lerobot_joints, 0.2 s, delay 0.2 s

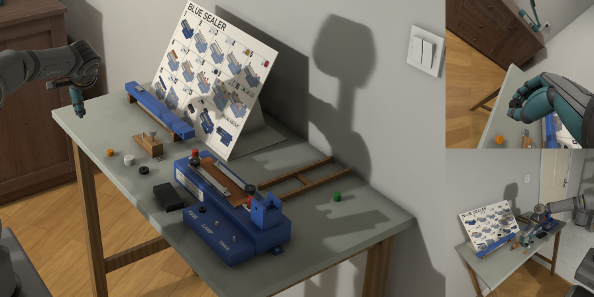R joints -54 20 -26 88 44 52 -64, 427 340 128, 0 0 -100, 25 97 0, 17, tips 12 23 104, 18 52 105, 4 53 105. Torso joints 418. Base. Camera -109 -1179 1018, 45 71 -54, 85 -53 0
{"j1.pos": -54.0, "j2.pos": 20.4, "j3.pos": -25.6, "j4.pos": 88.3, "j5.pos": 43.6, "j6.pos": 52.2, "j7.pos": -64.5, "grip.pos": 21, "thumb_x.pos": 11.9, "thumb_y.pos": 23.1, "thumb_z.pos": 104.3, "index_x.pos": 17.8, "index_y.pos": 52.0, "index_z.pos": 105.0, "middle_x.pos": 3.7, "middle_y.pos": 53.3, "middle_z.pos": 105.4, "t1.pos": 418.1, "forward.pos": 0.0, "left.pos": 0.0, "turn_left.pos": 0.0}

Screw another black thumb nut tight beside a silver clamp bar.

{"j1.pos": -30.0, "j2.pos": 28.9, "j3.pos": -16.8, "j4.pos": 74.2, "j5.pos": 42.3, "j6.pos": 57.9, "j7.pos": -64.9, "grip.pos": 3, "thumb_x.pos": 14.2, "thumb_y.pos": 39.0, "thumb_z.pos": 99.4, "index_x.pos": 16.8, "index_y.pos": 43.2, "index_z.pos": 102.0, "middle_x.pos": 3.4, "middle_y.pos": 46.8, "middle_z.pos": 103.2, "t1.pos": 417.5, "forward.pos": -0.1, "left.pos": -0.1, "turn_left.pos": 0.0}
